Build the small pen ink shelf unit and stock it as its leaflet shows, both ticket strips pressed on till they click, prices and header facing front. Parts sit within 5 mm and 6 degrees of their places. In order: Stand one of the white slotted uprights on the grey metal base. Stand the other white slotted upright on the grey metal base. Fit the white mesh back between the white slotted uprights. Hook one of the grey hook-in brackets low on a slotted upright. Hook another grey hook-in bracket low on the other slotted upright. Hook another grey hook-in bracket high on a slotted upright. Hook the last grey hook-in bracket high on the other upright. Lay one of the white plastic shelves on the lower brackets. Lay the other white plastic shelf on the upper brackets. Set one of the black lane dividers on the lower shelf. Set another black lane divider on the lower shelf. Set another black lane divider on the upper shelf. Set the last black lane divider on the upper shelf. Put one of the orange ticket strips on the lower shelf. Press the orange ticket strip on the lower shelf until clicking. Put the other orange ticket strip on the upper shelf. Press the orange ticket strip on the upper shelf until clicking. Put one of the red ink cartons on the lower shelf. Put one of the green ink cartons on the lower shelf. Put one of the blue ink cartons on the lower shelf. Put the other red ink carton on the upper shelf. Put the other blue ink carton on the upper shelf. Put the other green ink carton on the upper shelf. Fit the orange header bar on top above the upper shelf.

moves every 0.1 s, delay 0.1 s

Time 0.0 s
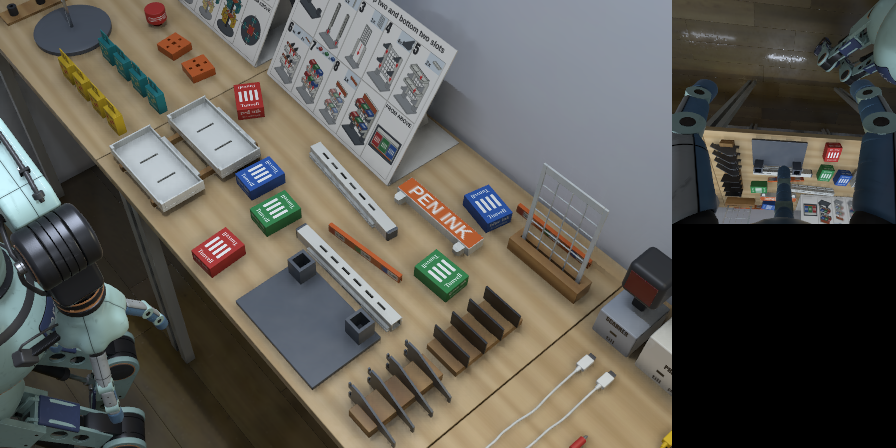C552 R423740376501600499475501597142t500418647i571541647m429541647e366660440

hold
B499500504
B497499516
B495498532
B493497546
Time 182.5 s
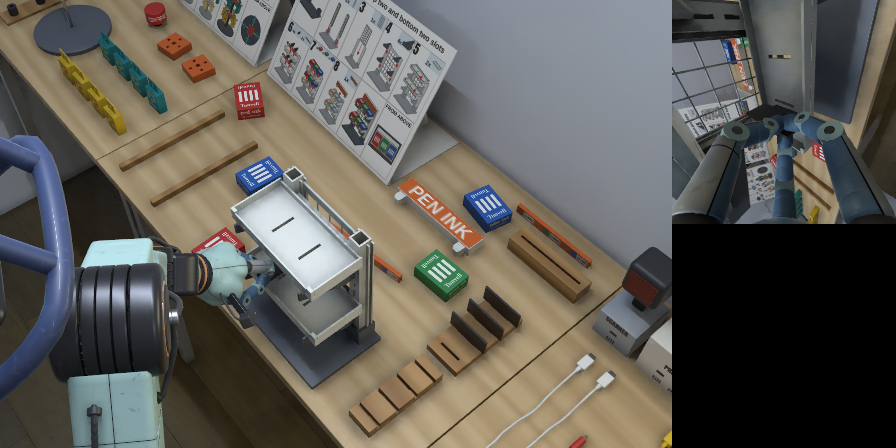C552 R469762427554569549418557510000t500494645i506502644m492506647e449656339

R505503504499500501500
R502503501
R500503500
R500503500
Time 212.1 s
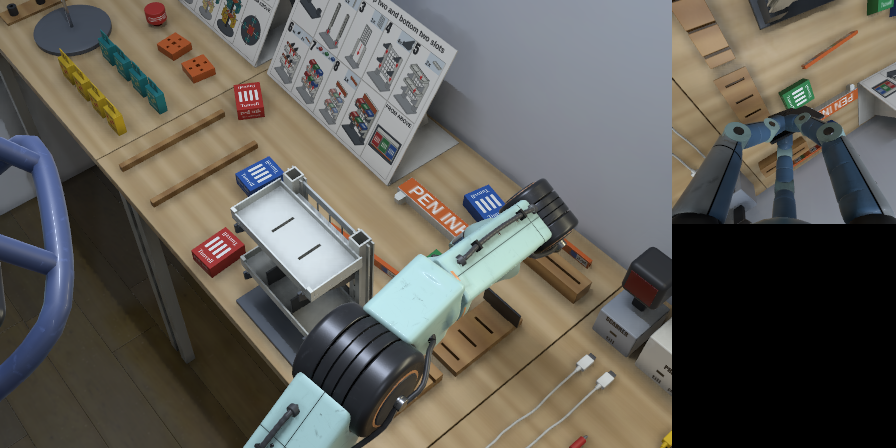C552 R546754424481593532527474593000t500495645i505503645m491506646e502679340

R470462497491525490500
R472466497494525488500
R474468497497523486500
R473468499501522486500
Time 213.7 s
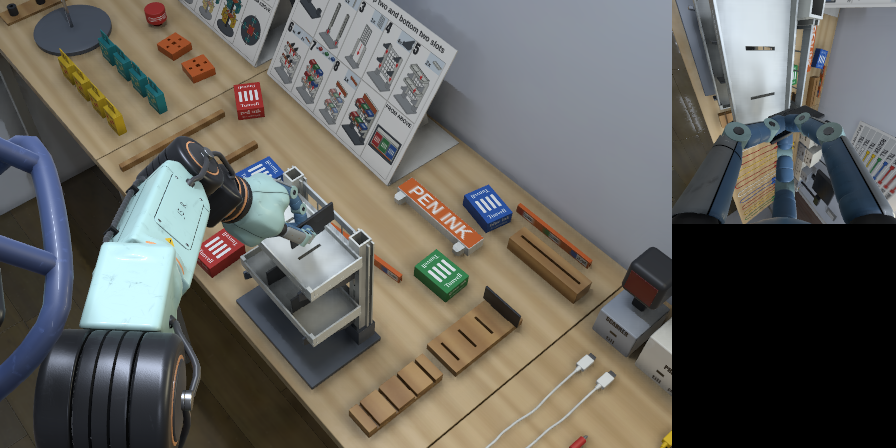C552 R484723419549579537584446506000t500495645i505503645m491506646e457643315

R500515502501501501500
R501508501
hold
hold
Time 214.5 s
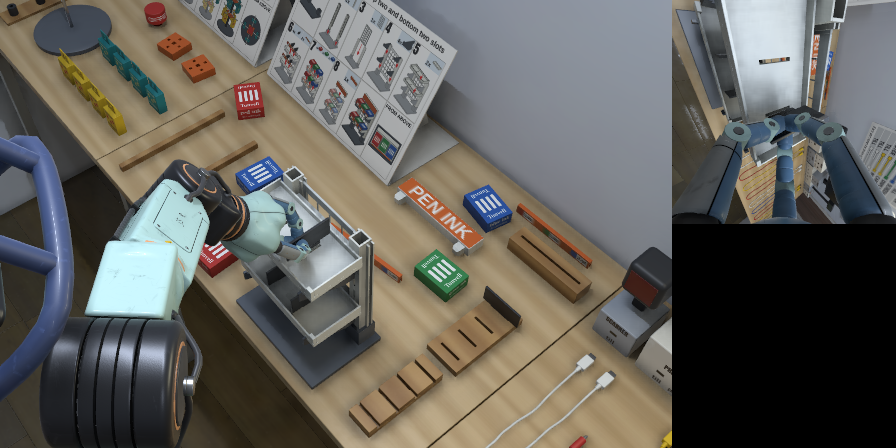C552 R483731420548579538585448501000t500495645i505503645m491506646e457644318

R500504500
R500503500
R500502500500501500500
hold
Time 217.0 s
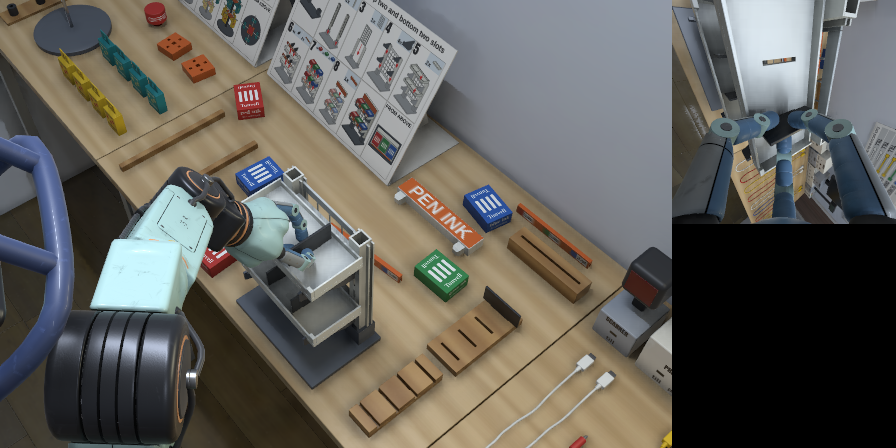C552 R484735420548579537585448501015t500485646i512507646m485508647e457645320

R497493498i502501500
R497494498
R495490495
R492485493
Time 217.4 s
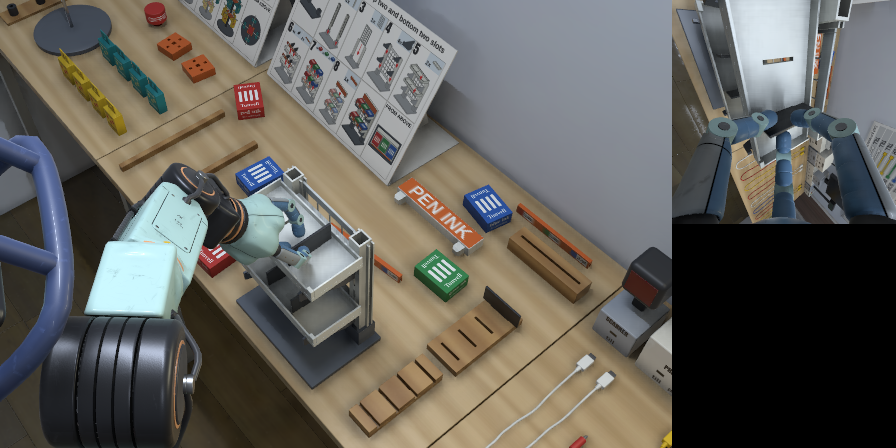C552 R482732419548579537585448501018t500483646i515508646m485508647e457644318

R491487493
R494491495
R497495498
hold
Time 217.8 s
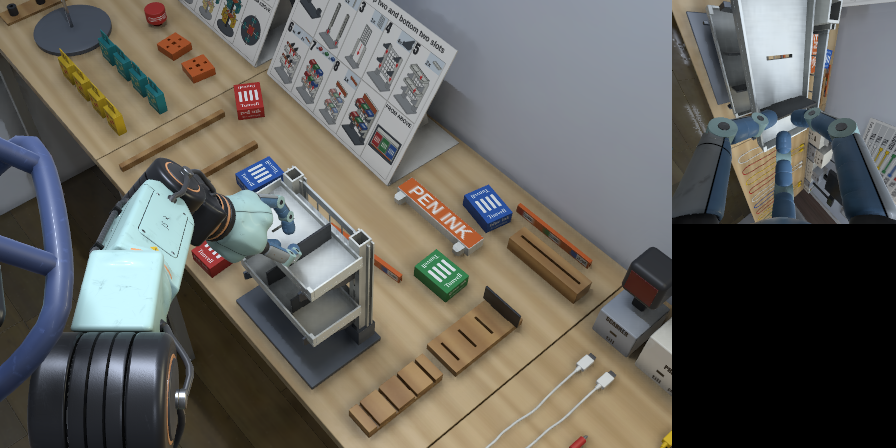C552 R479727416548579538585448501019t500483646i515509646m485508647e456643314

hold
hold
R500494500
R500488500
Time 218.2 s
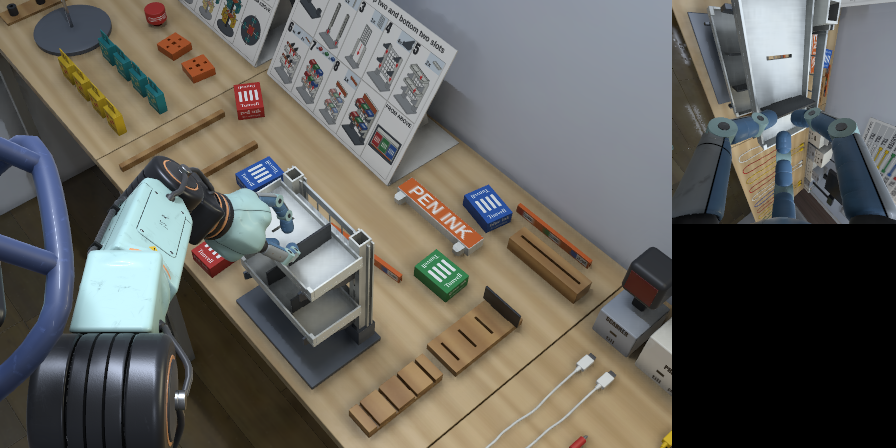C552 R479726416548579537585448501019t500483646i515509646m485508647e456643313

R500483500
R500481500
R500484500
R500489501
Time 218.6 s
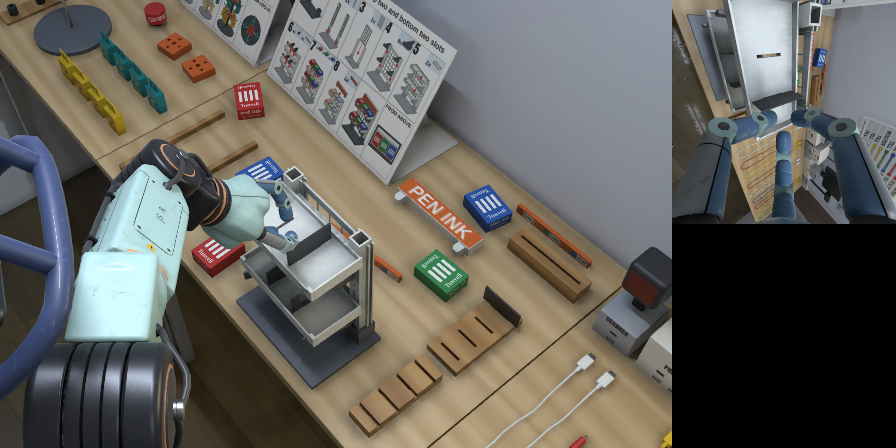C552 R479718416548579537585448501019t500483646i515509646m485508647e456642311

R500494501
R500498500
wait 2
B501499500
B505495500
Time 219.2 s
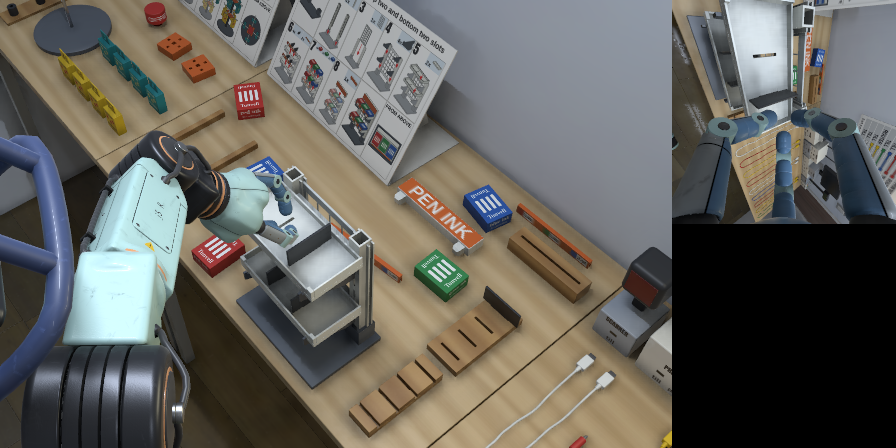C552 R479716416548579537585448501019t500483646i515509646m485508647e456641310

B512487500
B519479500
B523474500
B524474501
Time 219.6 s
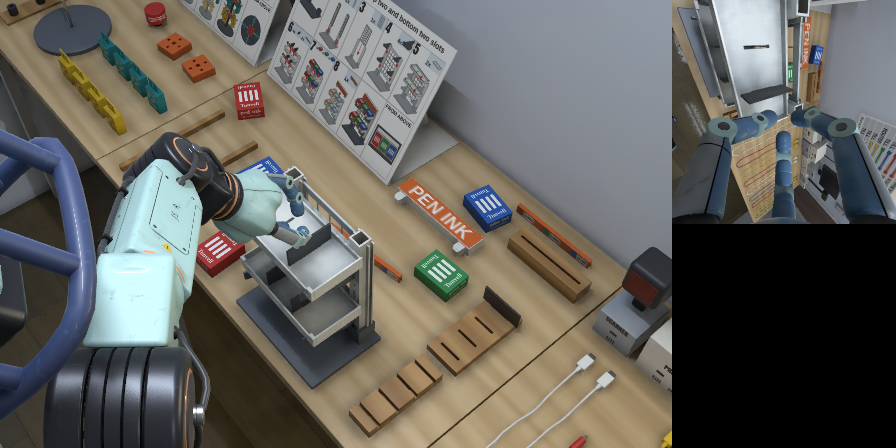C552 R485716415549579537585447501019t500483646i515508646m485508647e463642309

B521477501
B514485500
B506494500
hold
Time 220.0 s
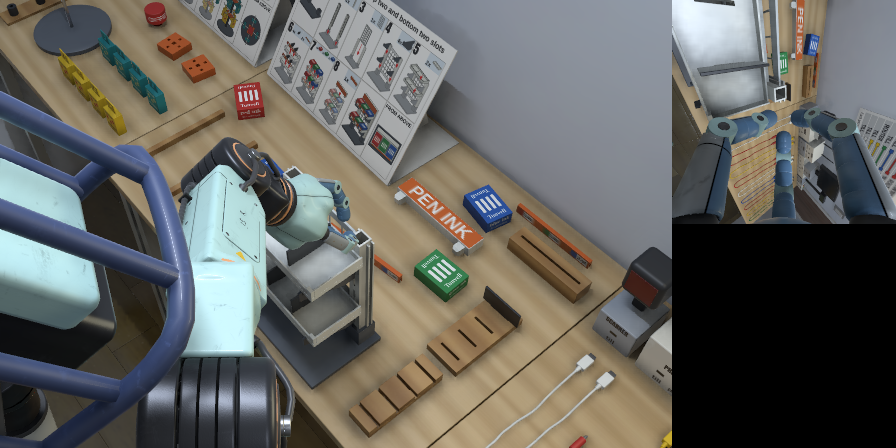C552 R499716414548579537585448501019t500483646i515508646m485508647e476641307

hold
hold
hold
hold
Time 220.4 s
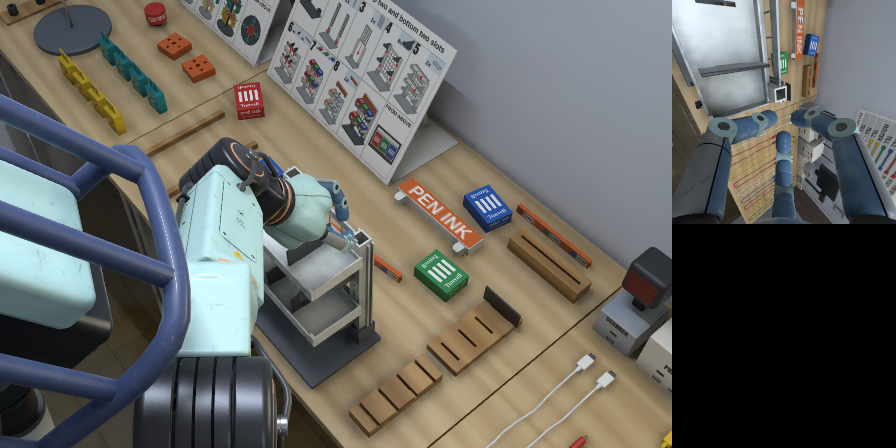C552 R498716414548579537585448501019t500483646i515508646m485508647e476642307

hold
hold
R507502501500503502500t500499500i501501500m499501500
R515505502500506504500
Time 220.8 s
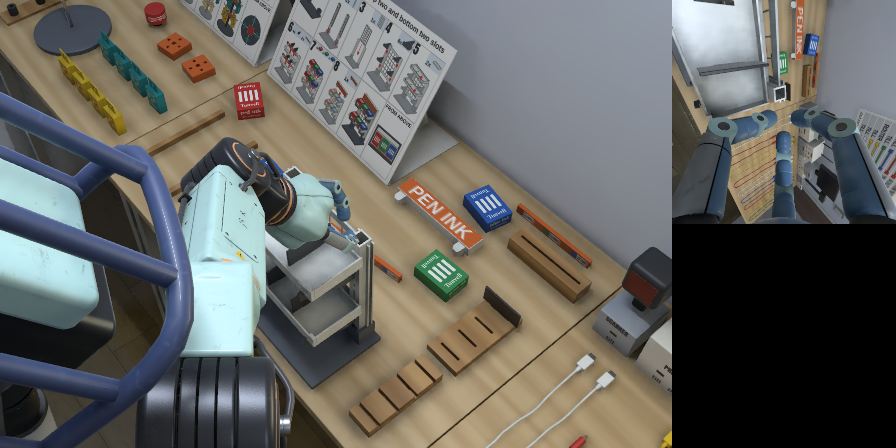C552 R499716414548579537585448501019t500483646i515508646m485508647e476641307

R524510503500510507500
R533514504499515509500
R542518503499519512500
R548523502500523515500
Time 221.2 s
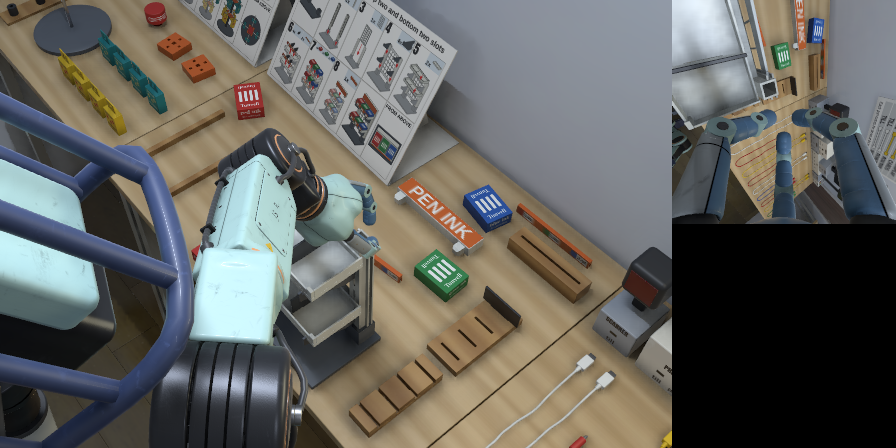C552 R509720415545584530589456488021t500482646i516509646m484509647e479644313

R551528499500526517500
R549531497500526518500
R545535495500526519500
R543539495500527520500
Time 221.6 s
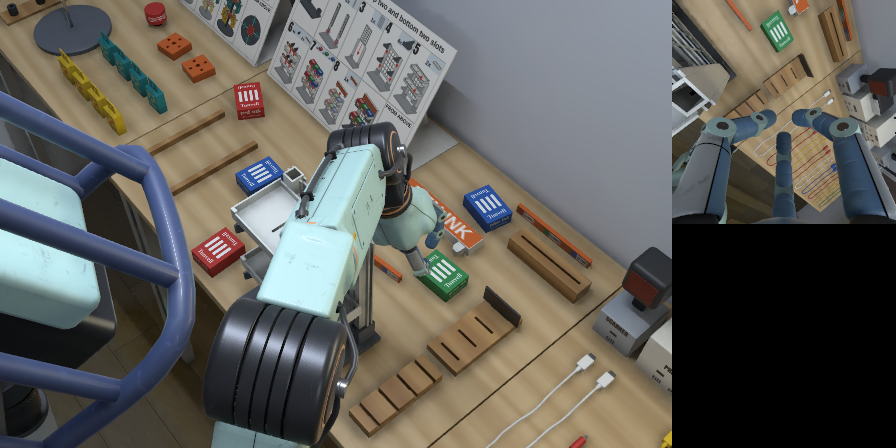C552 R530733414530594514587479455021t500482646i516509647m484509647e489651325

R541542497501526522500
R540543500503524523500
R541544503506523523500
R543544506508523523500
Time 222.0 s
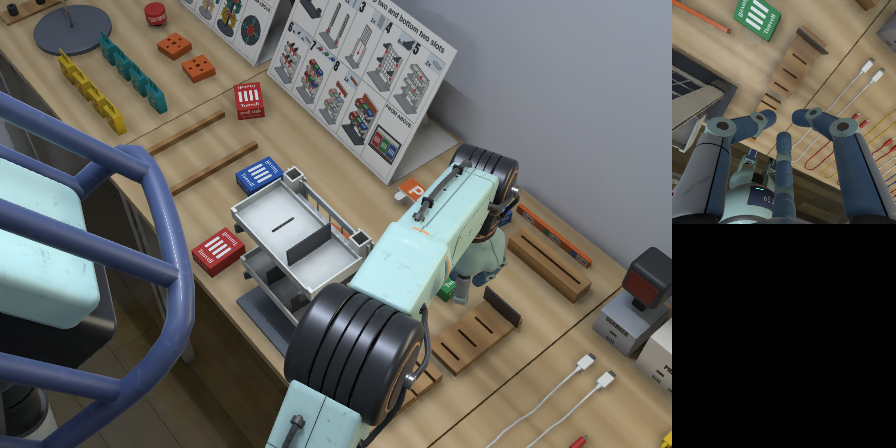C552 R548751413501600509565506424021t500482646i516509647m484509647e506664335

R543541509510521522500
R542537510512520520500
R538531509512517517500
R532527509511514514500
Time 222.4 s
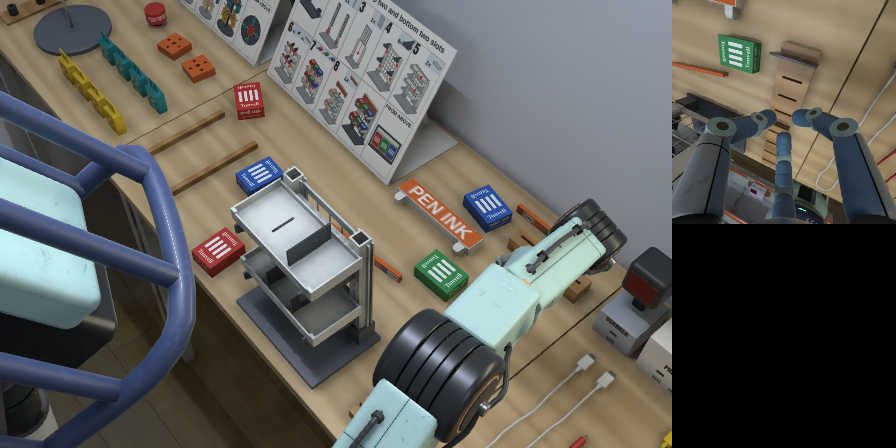C552 R566769417473593526530534411021t500482646i516509647m484509647e526686339

R523526509509511510500
R514524509507508507500
R506518508505505504500
R500513506
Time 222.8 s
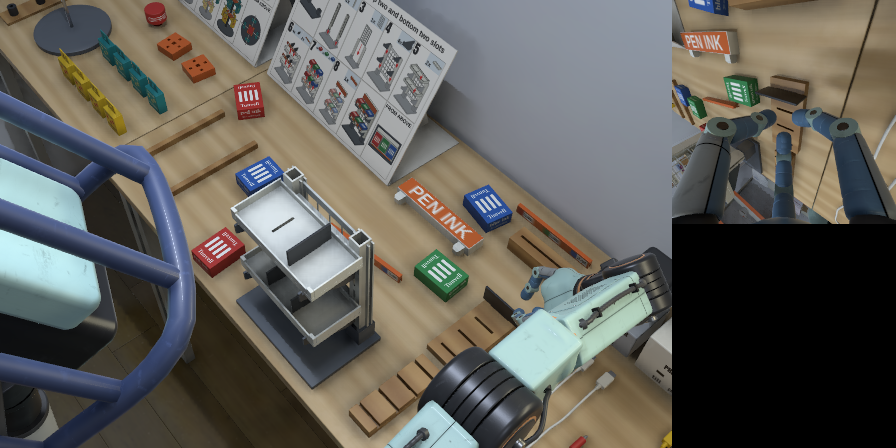C552 R576779421464584542510548413021t500482646i516509647m484509647e537703339

R498507504501501500500
hold
hold
hold
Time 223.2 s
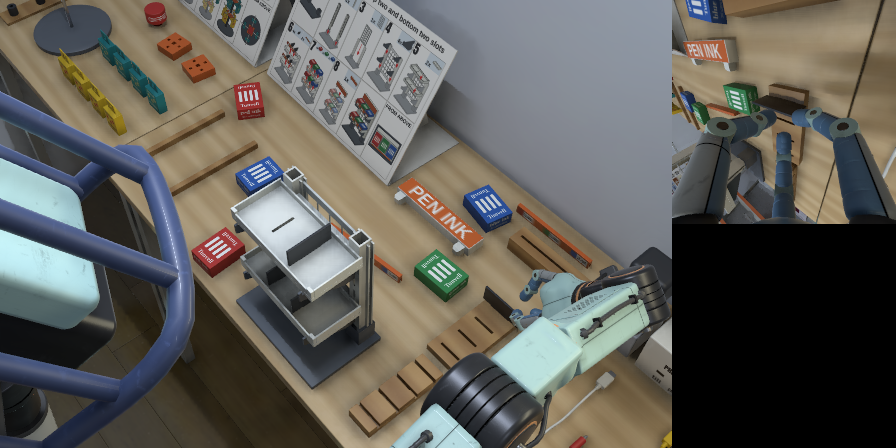C552 R576783424463581546505551414021t500482646i516509647m484509647e538706340

R498505504500500499500
R495510507
R493515509499499499500
R493517510
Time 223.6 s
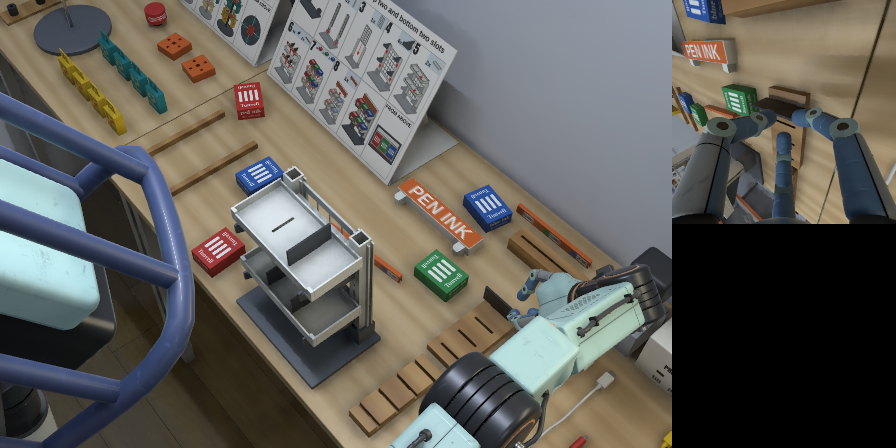C552 R575785425464581546506551414021t500482646i516509647m484509647e537707341

R494515509
R495510506
R497505503
hold
